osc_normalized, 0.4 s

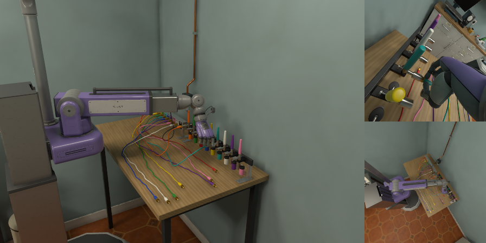R 596 -304 102, 5 13 -99, -15 -98 -13, 0, tips 14 38 105, 20 58 103, 7 32 69, -8 28 64, -17 31 57. Base. Camera -190 -1332 742, 49 79 -36, 85 -53 0

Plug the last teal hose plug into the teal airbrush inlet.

[-0.013, 0.003, 0.007, 0.000, 0.000, 0.000, 1.00, 0.001, -0.038, 0.009, -0.008, 0.038, 0.008, 0.000, -0.001, 0.007, 0.010, 0.000, 0.002, 0.000, 0.000, 0.000, 0.000, 0.000, 0.000]
